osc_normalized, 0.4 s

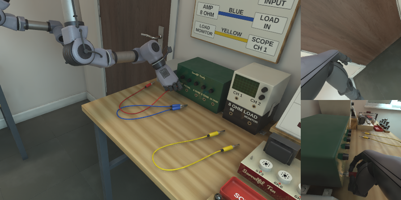R 372 -498 35, 49 2 -87, -25 -96 -16, 0, tips 11 36 107, 22 57 111, 5 45 62, -12 43 55, -28 40 51. L 190 244 -26, -12 32 -94, -99 -11 9, 96, tips 15 12 123, 26 -105 124, 5 -106 125, -16 -106 122, -40 -102 103. Base. Camera -324 -1095 542, 56 63 -54, 76 -65 3

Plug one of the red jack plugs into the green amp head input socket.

[0.009, -0.008, -0.007, 0.000, 0.035, 0.020, 1.00, -0.004, 0.006, -0.003, -0.006, -0.005, -0.004, 0.000, 0.000, 0.000, 0.000, 0.000, 0.000, 0.000, 0.000, 0.000, 0.000, 0.000, 0.000, 0.000, 0.000, 0.000, -1.00, 0.000, 0.000, 0.000, 0.000, 0.000, 0.000, 0.000, 0.000, 0.000, 0.000, 0.000, 0.000, 0.000, 0.000, 0.000, 0.000, 0.000, 0.000]
